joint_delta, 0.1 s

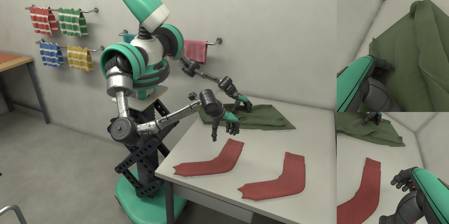R joints 38 42 -21 103 75 -87 -34, 486 -192 377, 0 -1 -100, 41 91 0, 69, tips 15 4 124, 21 89 125, 4 89 125, -13 89 122, -27 90 109. L joints 13 44 -28 113 6 -86 76, 457 296 213, 1 1 -100, -76 -65 -1, 96, tips 14 11 123, 21 -96 127, 4 -105 124, -13 -104 122, -28 -102 104. Torso joints 291. Base. Camera 705 -1031 976, -42 76 -50, 89 46 -4

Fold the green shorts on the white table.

R501499499499499500500499t500500500i500500500m500500500r500499500l500500500 L510480498485487473521499t501499500i499501500m500500501r500500500l500498500 B500500500
